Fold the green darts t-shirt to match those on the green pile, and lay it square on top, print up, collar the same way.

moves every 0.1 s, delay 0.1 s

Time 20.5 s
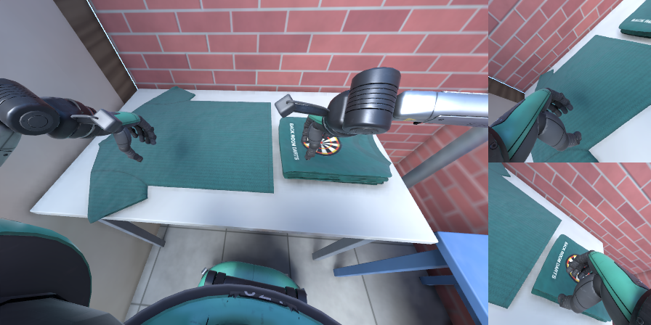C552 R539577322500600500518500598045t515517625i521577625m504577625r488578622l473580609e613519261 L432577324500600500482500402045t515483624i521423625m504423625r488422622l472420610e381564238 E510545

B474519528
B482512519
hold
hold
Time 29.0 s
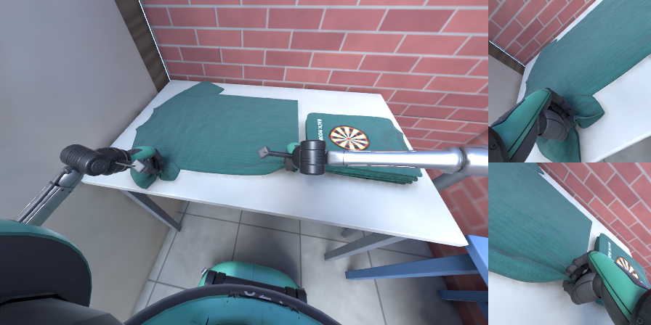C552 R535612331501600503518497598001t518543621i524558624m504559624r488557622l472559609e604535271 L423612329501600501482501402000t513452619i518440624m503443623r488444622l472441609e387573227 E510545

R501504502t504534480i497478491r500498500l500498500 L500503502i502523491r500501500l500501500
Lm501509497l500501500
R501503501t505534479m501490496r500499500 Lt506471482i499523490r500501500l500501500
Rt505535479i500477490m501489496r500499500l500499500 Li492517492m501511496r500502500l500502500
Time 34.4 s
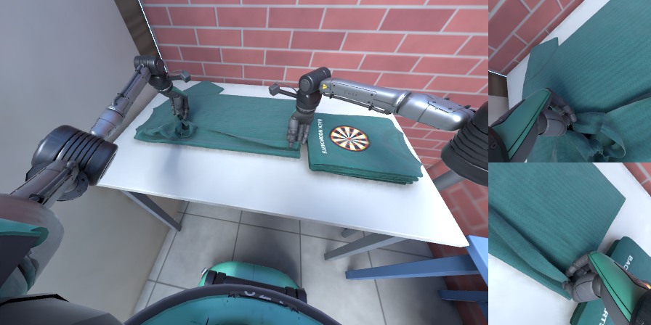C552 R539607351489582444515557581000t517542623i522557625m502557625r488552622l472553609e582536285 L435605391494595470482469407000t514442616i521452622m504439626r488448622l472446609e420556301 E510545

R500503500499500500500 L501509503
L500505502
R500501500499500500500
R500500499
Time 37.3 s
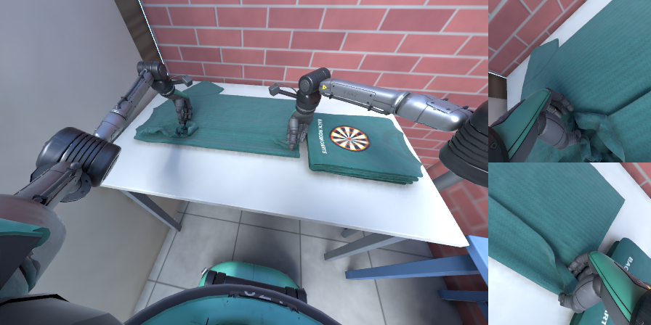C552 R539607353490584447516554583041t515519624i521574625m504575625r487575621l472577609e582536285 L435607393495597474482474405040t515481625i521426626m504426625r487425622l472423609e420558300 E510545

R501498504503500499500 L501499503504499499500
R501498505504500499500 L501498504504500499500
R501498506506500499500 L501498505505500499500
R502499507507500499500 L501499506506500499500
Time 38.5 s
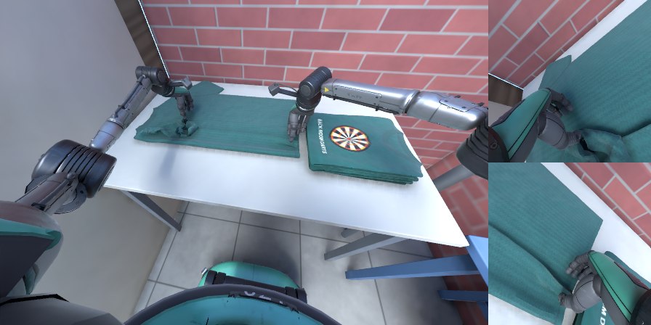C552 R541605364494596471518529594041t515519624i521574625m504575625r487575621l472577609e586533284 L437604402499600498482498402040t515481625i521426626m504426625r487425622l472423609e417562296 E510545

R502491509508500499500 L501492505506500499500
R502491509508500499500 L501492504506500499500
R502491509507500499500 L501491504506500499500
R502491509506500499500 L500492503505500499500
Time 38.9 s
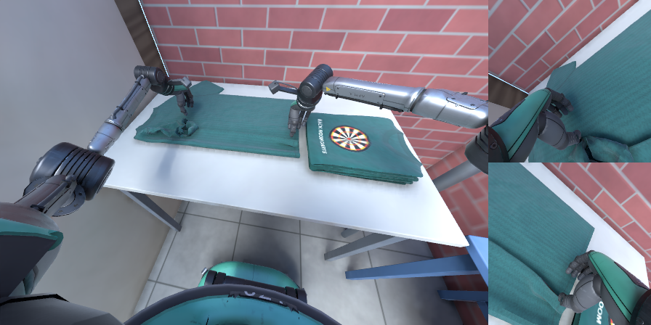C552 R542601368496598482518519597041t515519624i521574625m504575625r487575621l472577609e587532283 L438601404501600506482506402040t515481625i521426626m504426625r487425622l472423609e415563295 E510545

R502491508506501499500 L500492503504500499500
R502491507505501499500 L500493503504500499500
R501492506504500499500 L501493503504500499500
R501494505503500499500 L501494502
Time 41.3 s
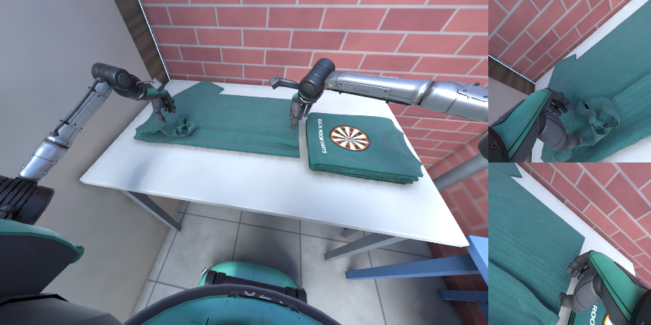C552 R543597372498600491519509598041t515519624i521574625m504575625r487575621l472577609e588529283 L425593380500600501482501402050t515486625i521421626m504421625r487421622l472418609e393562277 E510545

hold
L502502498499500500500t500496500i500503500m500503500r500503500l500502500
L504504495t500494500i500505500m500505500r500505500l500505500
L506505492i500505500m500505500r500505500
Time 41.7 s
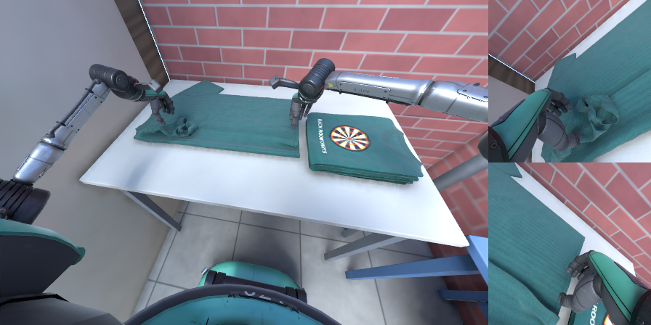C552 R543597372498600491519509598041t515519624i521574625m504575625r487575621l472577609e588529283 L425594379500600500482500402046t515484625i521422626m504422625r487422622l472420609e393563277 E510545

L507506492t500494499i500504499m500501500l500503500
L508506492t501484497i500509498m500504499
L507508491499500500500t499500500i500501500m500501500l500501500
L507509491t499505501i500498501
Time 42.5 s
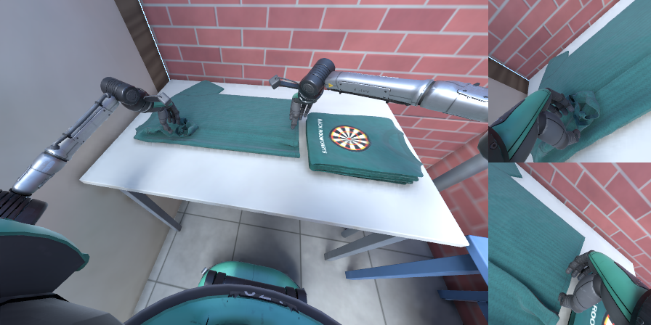C552 R543597372498600491519509598041t515519624i521574625m504575625r487575621l472577609e588529283 L430601373500600499482499402038t515479625i521427626m504427625r487426622l472424609e391565272 E510545

L503512497
L502513498
L502511498
L501510499
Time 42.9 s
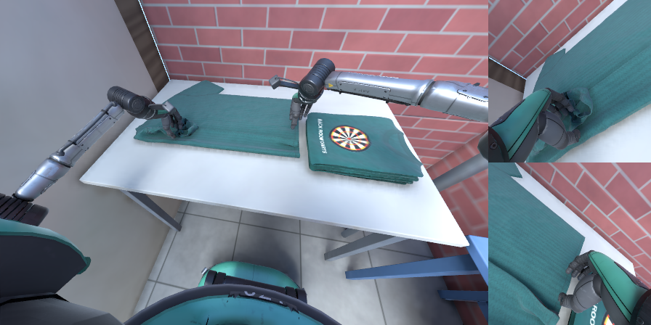C552 R543597372498600491519509598041t515519624i521574625m504575625r487575621l472577609e588529283 L431606372500600499482499402038t515480625i521427626m504427625r487426622l472424609e392567271 E510545

L501508499
hold
L500501499
hold
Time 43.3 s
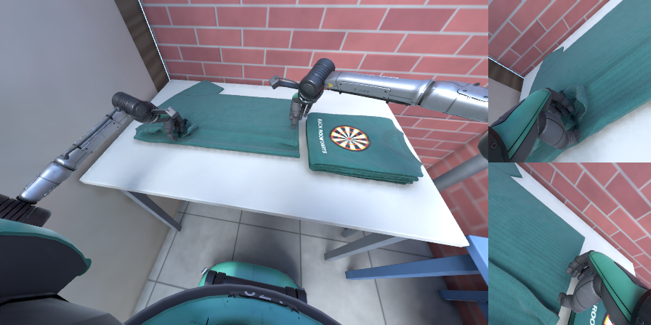C552 R543597372498600491519509598041t515519624i521574625m504575625r487575621l472577609e588529283 L432609371500600499482499402038t515480625i521427626m504427625r487426622l472424609e392567271 E510545

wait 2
Lt501497500i500501500r500505500l500505500
Lt501486497i500507498m500503499r500506500l500506500
Lt502475493i499513497m500507498
Lt503472490i499515496m500508498r500503500l500503500
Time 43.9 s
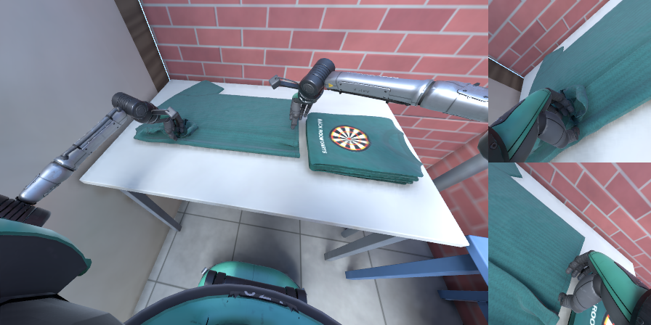C552 R543597372498600491519509598041t515519624i521574625m504575625r487575621l472577609e588529283 L432608371500600499482499402019t516466622i521434624m504430624r487431622l472430609e392567271 E510545

Lt504470486i499517495m500510497r500503500l500503500
L500499500t502483493r500504500l500504500
Lt502487494i500513496m500506499r500505500l500504500
L500499500t501493497i500513496m500505500r500505500l500505500
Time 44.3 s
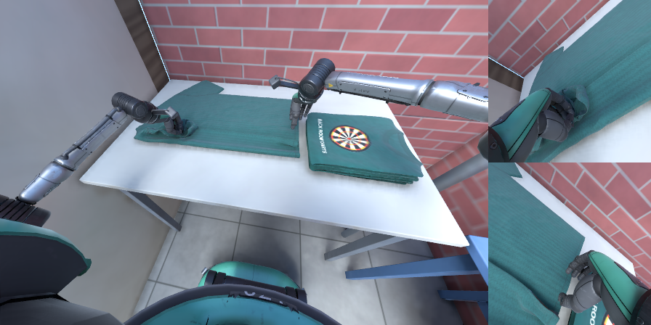C552 R543597372498600491519509598041t515519624i521574625m504575625r487575621l472577609e588529283 L432608371500600499482499402000t517449616i520440623m504438622r487436622l472434609e392567271 E510545

L500499500t502488494i500514495m500507499r500505500l500505500
Lt502489495i499512496r500504500l500504500
Lt503484492i499515495m500507498r500504500l501503500
Ll501503500
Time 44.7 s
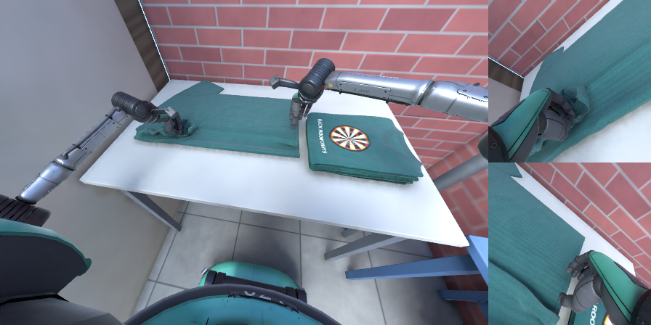C552 R543597372498600491519509598041t515519624i521574625m504575625r487575621l472577609e588529283 L432608371500600499482499402000t516448617i520442624m504441623r487441622l472439609e392567271 E510545

Lt504481488i500519492m501509497r500503500l500503500
Lt504480488i499520491m501509497l500503500
Lt503480487i497520491m501509497r500502500
Lt503483489i494512495m500509497r500503500l500502500
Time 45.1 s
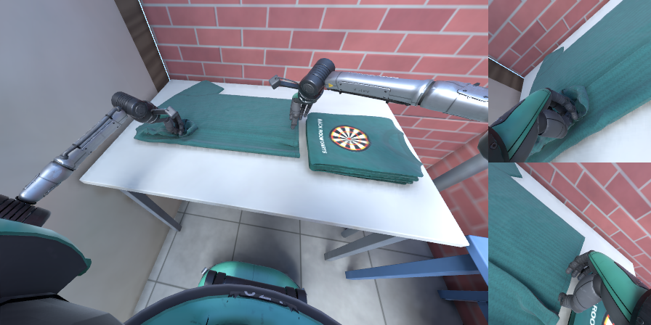C552 R543597372498600491519509598041t515519624i521574625m504575625r487575621l472577609e588529283 L432608371500600499482499402000t517439613i523453620m504445623r487444622l473443609e392567271 E510545

Lt503487492i496510496m500508497l500502500
Li498512495l500502500
Lt505486491i497513494m502509496r500502500l500502500
Lt505485490i498514493l500502500
Li498515493m502510496r500502500l500502500
hold
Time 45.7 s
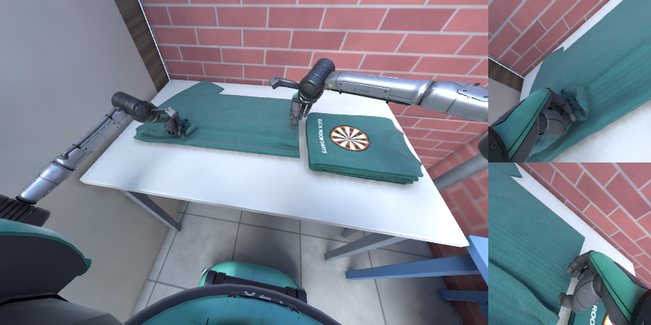C552 R543597372498600491519509598041t515519624i521574625m504575625r487575621l472577609e588529283 L432608371500600499482499402000t515439614i521451622m504445624r487448622l472447609e392567271 E510545

Lt505485489i498515492
Lt505484489i498516492m501511495l500501500
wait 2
L500497502r500501500
L500495503
L500492505501500500500t506483488
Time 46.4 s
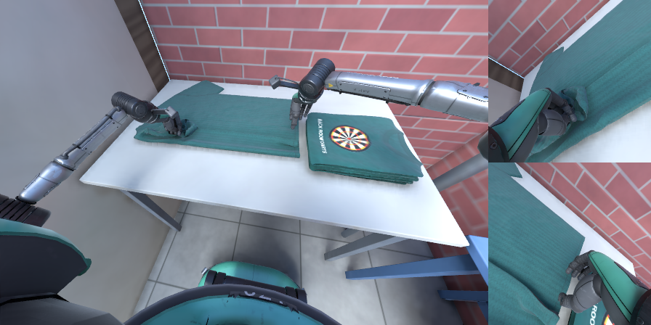C552 R543597372498600491519509598041t515519624i521574625m504575625r487575621l472577609e588529283 L432607372500600499482499402000t514439615i521452623m503445624r487449622l472448609e392567271 E510545

L500492506
L500490508502500500500
L500490508
L500490509502500500500
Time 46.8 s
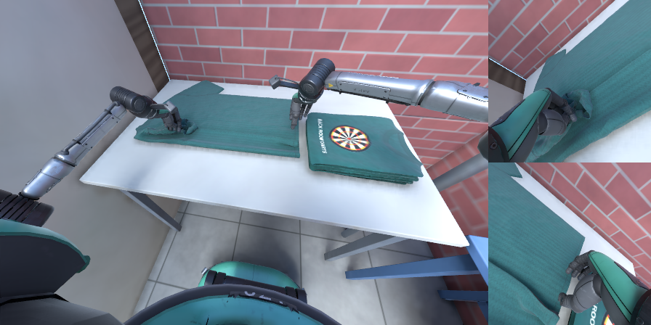C552 R543597372498600491519509598041t515519624i521574625m504575625r487575621l472577609e588529283 L432604374500600501482501402000t514439615i522452623m503445624r487450622l472448609e393567273 E510545

L501491511
L500492513502500500500
L500493515502500499500
L500495516503500499500
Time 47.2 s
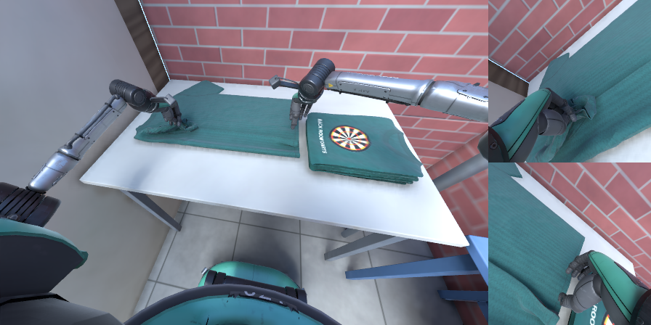C552 R543597372498600491519509598041t515519624i521574625m504575625r487575621l472577609e588529283 L432601380501600503481504402000t514439615i522452623m503445624r487450622l472448609e396567277 E510545

L501496517503500500500
L501497517503500500500
L501498517503500500500
L500499516503500499500
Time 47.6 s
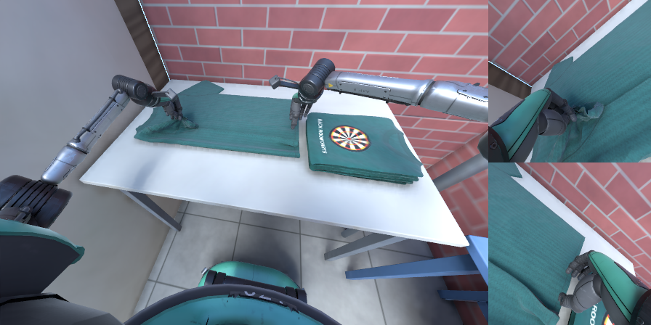C552 R543597372498600491519509598041t515519624i521574625m504575625r487575621l472577609e588529283 L432600386501600507481507402000t514439615i522452623m503445624r487450622l472448609e400567281 E510545

L500499514
L500500512502500500500
L501499511502500500500
hold
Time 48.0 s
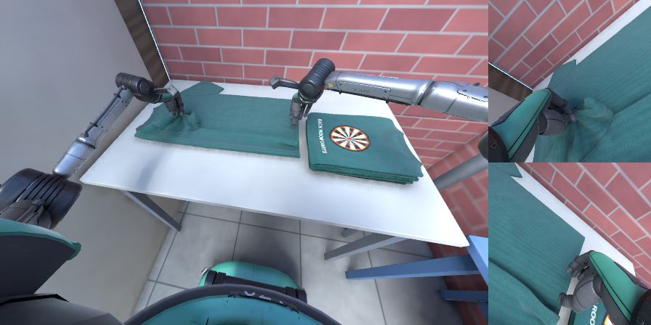C552 R543597372498600491519509598041t515519624i521574625m504575625r487575621l472577609e588529283 L432600392502600509481510402000t514439615i522452623m503445624r487450622l472448609e403567284 E510545

hold
L500500500
hold
hold
hold
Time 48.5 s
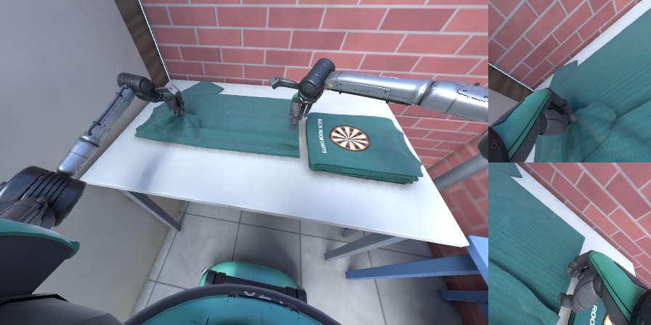C552 R543597372498600491519509598041t515519624i521574625m504575625r487575621l472577609e588529283 L432600393502599510481510402000t514439615i522452623m503445624r487450622l472448609e403567285 E510545

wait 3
L500502500
L499505500
L499508501
L498509501
L498510500501499500500
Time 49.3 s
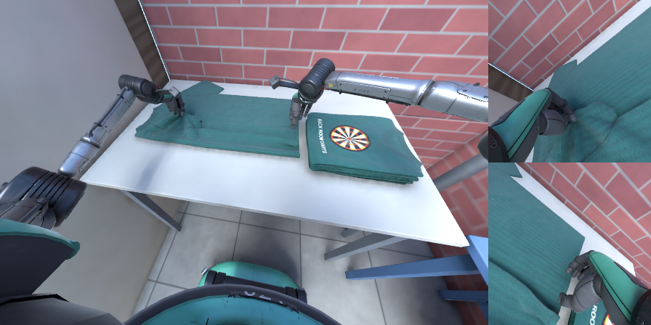C552 R543597372498600491519509598041t515519624i521574625m504575625r487575621l472577609e588529283 L432602393502599510481510402000t514439615i522452623m503445624r487450622l472448609e404567284 E510545

L498509499
L498508499
L498507499
L499507498
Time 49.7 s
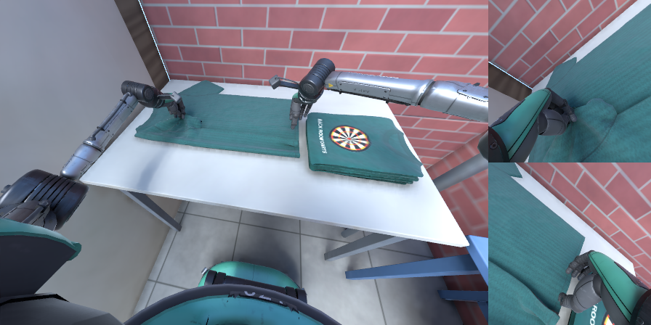C552 R543597372498600491519509598041t515519624i521574625m504575625r487575621l472577609e588529283 L431606393502599511482511402000t514439615i522452623m503445624r487450622l472448609e404569283 E510545

L499505498t506484489
Lt504496497i499507496m502504497r500494500l499494501
Lt502521507i500490501m501490500r499482501l498485501
L500500500t501538510i501478503m501482501r500479500l501482500
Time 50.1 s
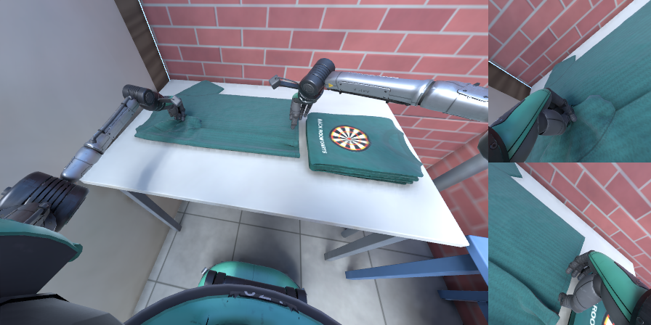C552 R543597372498600491519509598041t515519624i521574625m504575625r487575621l472577609e588529283 L431607393502599511482511402000t515439614i522450622m503444624r487443622l471441610e403569283 E510545

Lt501542511i500479503m501480502r501486499l501486499
Lt502551510i501479504m502483501r501491499l501491499
Lt501520502i498491501m501495500l500493499
Lt499503500
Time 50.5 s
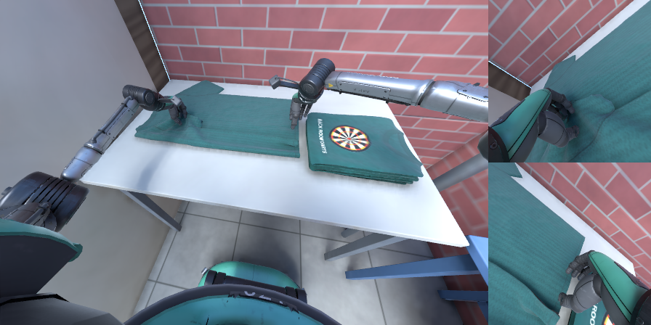C552 R543597372498600491519509598041t515519624i521574625m504575625r487575621l472577609e588529283 L431607393502599511482511402042t516484625i523429626m504424626r488427622l472427609e403569283 E510545

Lm499502500
Lt499496500i500498500m499502500
Lt500498500
L501500501
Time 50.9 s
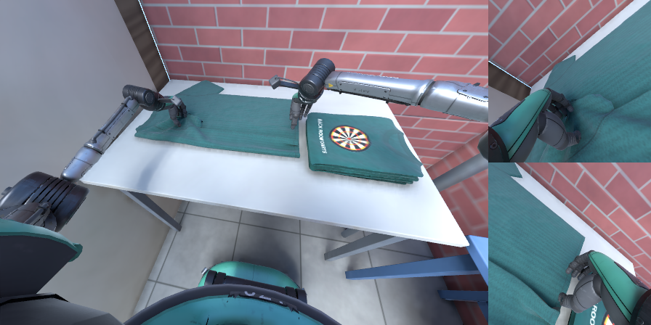C552 R543597372498600491519509598041t515519624i521574625m504575625r487575621l472577609e588529283 L431607393502599511482511402041t515481625i521426626m504425626r488425622l472423609e403569283 E510545

L501500503
L501500504i500499500
L501499506i500499499
L501499507
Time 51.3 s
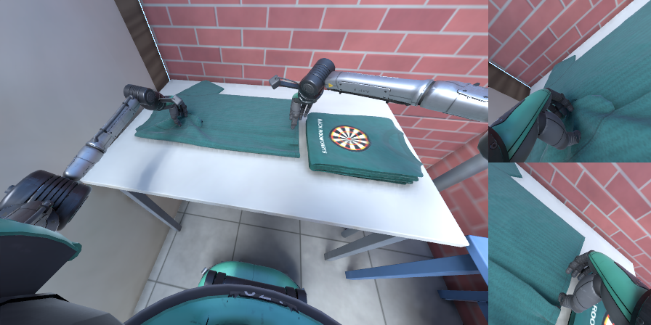C552 R543597372498600491519509598041t515519624i521574625m504575625r487575621l472577609e588529283 L431608394502599511482511402040t515481625i521426625m504425626r488425622l472423609e405569284 E510545

L501499509
L500500511
L501500514i500500501
L502501515501500500500
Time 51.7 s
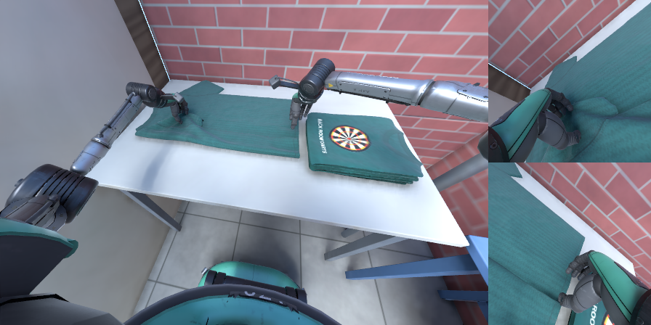C552 R543597372498600491519509598041t515519624i521574625m504575625r487575621l472577609e588529283 L432608399502599511482511402041t515481625i521425625m504425626r488425622l472423609e408568288 E510545

L502501517502500500500
L502500519503500500500
L501499521
L501498522503500500500
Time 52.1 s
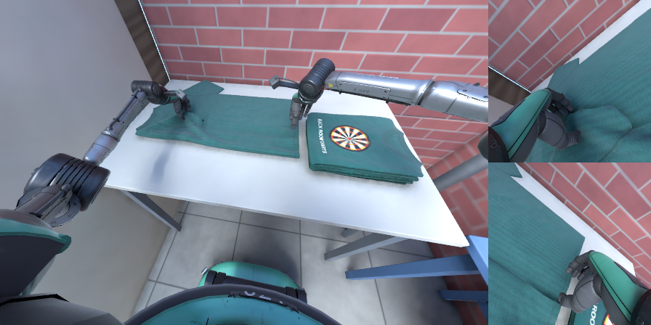C552 R543597372498600491519509598041t515519624i521574625m504575625r487575621l472577609e588529283 L432608406502599513482513403040t515481625i521425626m504426626r488425622l472423609e415565293 E510545

L501497522503500499500
L502494520504500499500
L503488517505500499500
L503482512506500500500
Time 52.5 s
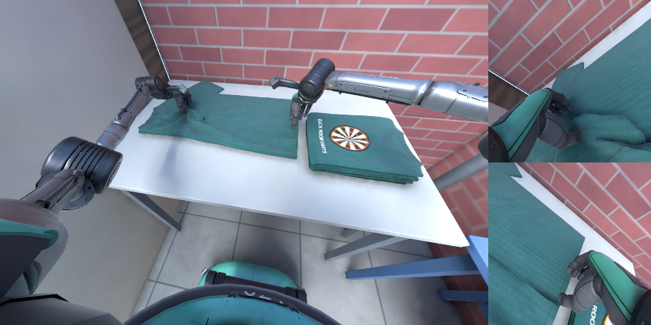C552 R543597372498600491519509598041t515519624i521574625m504575625r487575621l472577609e588529283 L433606415504598518482518403040t515481625i521426626m504426626r488425622l472423609e421561299 E510545

L503477506505500500500
L503474498504500499500
L503473490503500499500
L503476484
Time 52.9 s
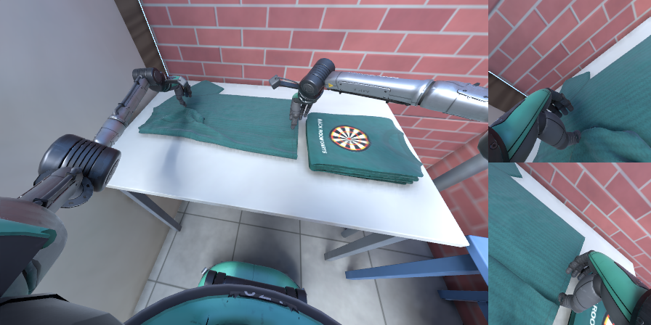C552 R543597372498600491519509598041t515519624i521574625m504575625r487575621l472577609e588529283 L435595414504597524482524405040t515481625i521426626m504426626r488425622l472423609e418561297 E510545

L504480482
L503489487
hold
hold
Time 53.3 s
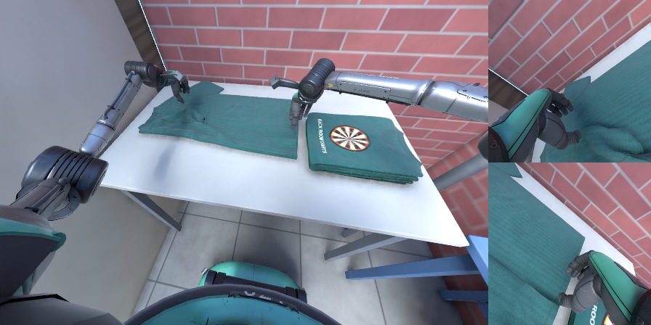C552 R543597372498600491519509598041t515519624i521574625m504575625r487575621l472577609e588529283 L436591410504597524482524405040t515481625i521426626m504426626r488425622l472423609e413563294 E510545

L500499500
hold
hold
hold
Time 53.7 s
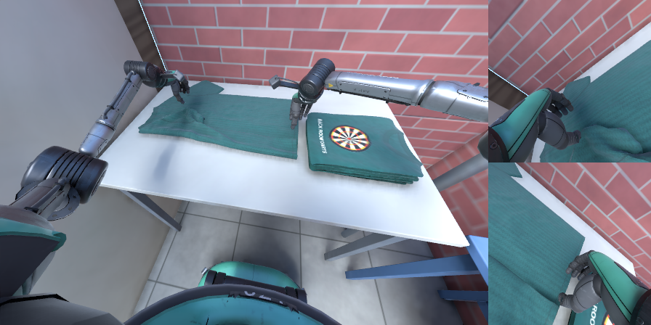C552 R543597372498600491519509598041t515519624i521574625m504575625r487575621l472577609e588529283 L436591410504597524482524405040t515481625i521426626m504426626r488425622l472423609e413563294 E510545

R500499499 L499500499 B501500500
R500500497 L500500497 B503501500
R500500495 L500500495 B505501500
R500500494 L500500494 B506501500
R500500493 L500500493e492500494 B507501500
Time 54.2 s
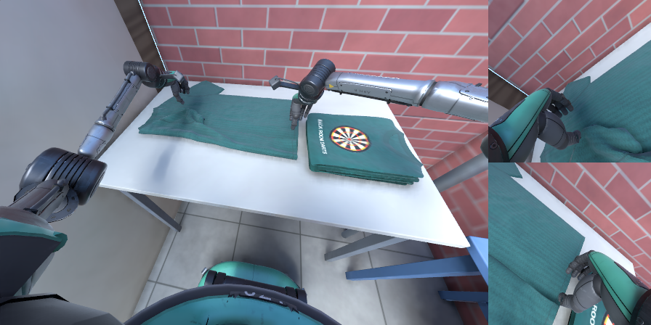C552 R543597371498600492519509598041t515519624i521574625m504575625r487575621l472577609e589529283 L436591409504597524482524405040t515481625i521426626m504426626r488425622l472423609e412564293 E510545

R501499491 L501499491 B508502500
R501499489 L500499489 B510502500
R500500488 L500501488 B511503500
R500500488 L500500488 B512503500
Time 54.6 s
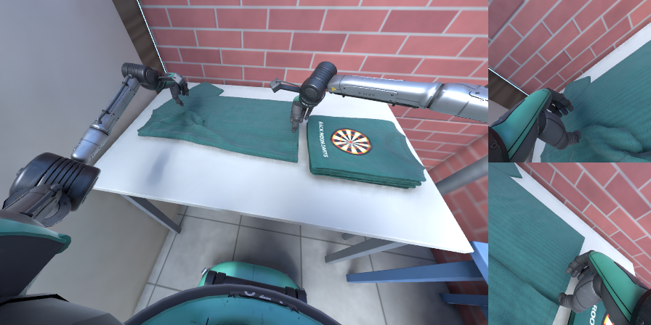C552 R543597367498600492519508598041t515519624i521574625m504575625r487575621l472577609e592528281 L436591405504597524482525405040t515481625i521426626m504426626r488425622l472423609e408565290 E510545

R500500487 L500501487 B513503500
R499499485 L500500485 B514503500
R501500484 L501499484 B515503500
R500500484 L501500483 B516503499
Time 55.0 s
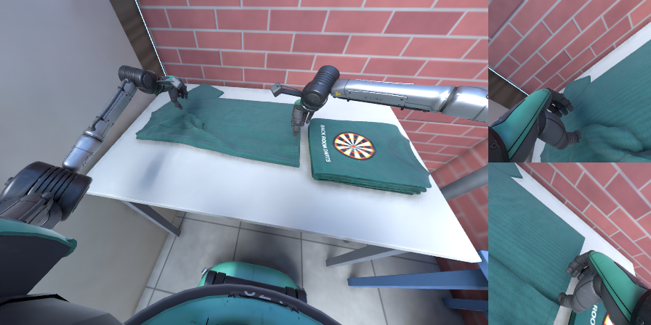C552 R543597362498600492519508598041t515519624i521574625m504575625r487575621l472577609e596527279 L436591400504597524482525405040t515481625i521426626m504426626r488425622l472423609e404567286 E510545

R500500483 L500500482 B517503499
R500500483 L500500482 B517504500
R501500482 L500500482 B517504500
R500499481 L500500482 B518504500
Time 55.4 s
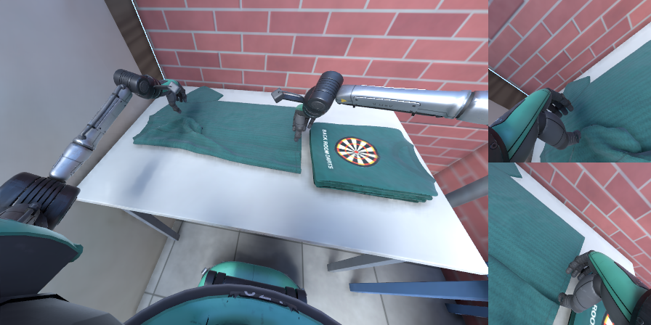C552 R543597355498600492519509598041t515519624i521574625m504575625r487575621l472577609e599527276 L436591392504597524482525405040t515481625i521426626m504426626r488425622l472423609e399568280 E510545

R500499481 L500499481 B518504500
R501500482 L501500481 B518504500
R500500482 L501500482 B518504500
R500499482 L501500481 B518504500
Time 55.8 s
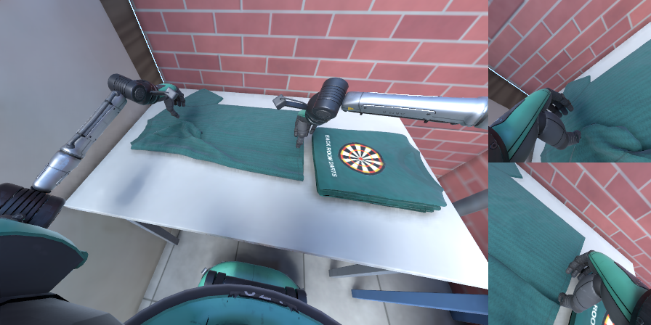C552 R543597348498600492519509598041t515519624i521574625m504575625r487575621l472577609e604526272 L436591385504597524482525405040t515481625i521426626m504426626r488425622l472423609e394568275 E510545

R500500482 L501500482 B517504500
R501500483 L500500482 B516503500
R500500483500499500500 L501499483 B516503499
R501500484 L501499484 B516503500
